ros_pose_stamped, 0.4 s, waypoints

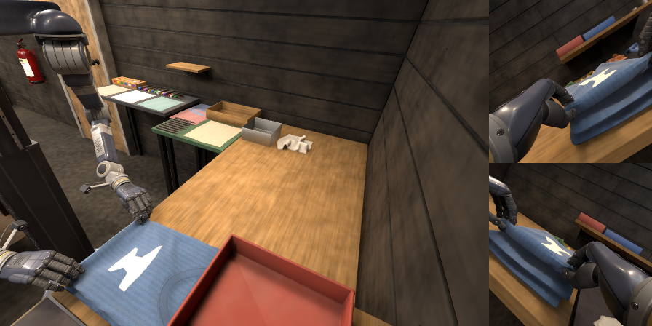R 390 -126 870, 55 35 -76, 72 26 64, 0, tips 23 45 122, 21 62 127, 4 56 125, -13 51 122, -27 53 109. L 389 89 869, 61 -22 -76, -76 11 -64, 2, tips 15 -42 122, 21 -59 126, 4 -59 126, -13 -52 122, -27 -53 109. Base. Camera 918 -227 1469, -35 75 -55, 89 45 5
right_pose: {position: {x: 0.3899, y: -0.1257, z: 0.8701}, orientation: {x: 0.520, y: 0.781, z: 0.315, w: 0.140}}
right_gripper: {position: 0.0000}
right_thumb: {thumb_x: 0.0226, thumb_y: 0.0446, thumb_z: 0.1222}
right_index: {index_x: 0.0215, index_y: 0.0617, index_z: 0.1269}
right_middle: {middle_x: 0.0042, middle_y: 0.0561, middle_z: 0.1250}
right_ring: {ring_x: -0.0128, ring_y: 0.0510, ring_z: 0.1216}
right_little: {little_x: -0.0274, little_y: 0.0527, little_z: 0.1094}
left_pose: {position: {x: 0.3890, y: 0.0892, z: 0.8694}, orientation: {x: -0.598, y: 0.723, z: -0.298, w: 0.175}}
left_gripper: {position: 0.0025}
left_thumb: {thumb_x: 0.0150, thumb_y: -0.0415, thumb_z: 0.1225}
left_index: {index_x: 0.0210, index_y: -0.0592, index_z: 0.1260}
left_middle: {middle_x: 0.0042, middle_y: -0.0588, middle_z: 0.1264}
left_ring: {ring_x: -0.0130, ring_y: -0.0518, ring_z: 0.1215}
left_little: {little_x: -0.0272, little_y: -0.0528, little_z: 0.1092}
base: {forward: 0.0000, left: 0.0000, turn_left: 0.000}

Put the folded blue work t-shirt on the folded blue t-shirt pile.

right_pose: {position: {x: 0.3793, y: -0.1267, z: 0.8561}, orientation: {x: 0.496, y: 0.757, z: 0.381, w: 0.190}}
right_thumb: {thumb_x: 0.0187, thumb_y: 0.0649, thumb_z: 0.1122}
right_index: {index_x: 0.0201, index_y: 0.0417, index_z: 0.1193}
right_middle: {middle_x: 0.0047, middle_y: 0.0493, middle_z: 0.1218}
right_ring: {ring_x: -0.0128, ring_y: 0.0518, ring_z: 0.1216}
right_little: {little_x: -0.0273, little_y: 0.0527, little_z: 0.1094}
left_pose: {position: {x: 0.3797, y: 0.0873, z: 0.8558}, orientation: {x: -0.571, y: 0.702, z: -0.358, w: 0.230}}
left_gripper: {position: 0.0000}
left_thumb: {thumb_x: 0.0188, thumb_y: -0.0640, thumb_z: 0.1118}
left_index: {index_x: 0.0202, index_y: -0.0421, index_z: 0.1189}
left_middle: {middle_x: 0.0046, middle_y: -0.0485, middle_z: 0.1217}
left_ring: {ring_x: -0.0127, ring_y: -0.0519, ring_z: 0.1217}
left_little: {little_x: -0.0271, little_y: -0.0527, little_z: 0.1093}
